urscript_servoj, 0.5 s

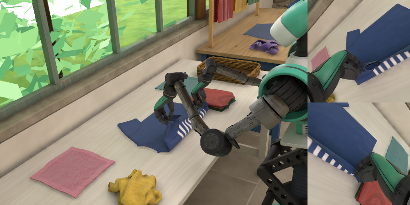R joints 44 20 -33 98 26 -101 33, 523 -121 50, -31 -1 -95, 95 0 -31, 0, tips 16 45 122, 20 57 126, 4 54 124, -12 49 122, -28 51 110. L joints 50 26 -29 98 34 -103 31, 545 169 109, -28 -1 -96, -96 0 28, 0, tips 17 -47 121, 21 -60 126, 4 -55 124, -12 -52 122, -28 -54 109. Torso joints 236. Base. Camera -169 1319 880, 51 -74 -45, -84 -54 -7
servoj([0.7645, 0.3516, -0.5675, 1.7050, 0.4600, -1.7673, 0.5825]) # right
rq_move(255) # right
set_thumb([0.016, 0.045, 0.122]) # right
set_index([0.020, 0.057, 0.126]) # right
set_middle([0.004, 0.054, 0.124]) # right
set_ring([-0.012, 0.049, 0.122]) # right
set_little([-0.028, 0.051, 0.110]) # right
servoj([0.8731, 0.4521, -0.5007, 1.7043, 0.5930, -1.8047, 0.5329]) # left
rq_move(255) # left
set_thumb([0.017, -0.047, 0.121]) # left
set_index([0.021, -0.060, 0.126]) # left
set_middle([0.004, -0.055, 0.124]) # left
set_ring([-0.012, -0.052, 0.122]) # left
set_little([-0.028, -0.054, 0.109]) # left
set_torso([0.236])
set_base([0.000, 0.000, 0.0000])

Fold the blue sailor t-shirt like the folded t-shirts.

servoj([0.9243, 0.2472, -0.5710, 1.3651, 0.5341, -1.8266, 0.4908]) # right
set_thumb([0.018, 0.067, 0.111]) # right
set_index([0.020, 0.037, 0.118]) # right
set_middle([0.004, 0.048, 0.122]) # right
set_ring([-0.012, 0.050, 0.122]) # right
servoj([1.0458, 0.3235, -0.5608, 1.2625, 0.5912, -1.7275, 0.4049]) # left
set_thumb([0.019, -0.065, 0.112]) # left
set_index([0.020, -0.042, 0.119]) # left
set_middle([0.004, -0.051, 0.122]) # left
set_ring([-0.012, -0.053, 0.122]) # left
set_little([-0.028, -0.055, 0.109]) # left
set_base([0.000, 0.000, -0.0002])
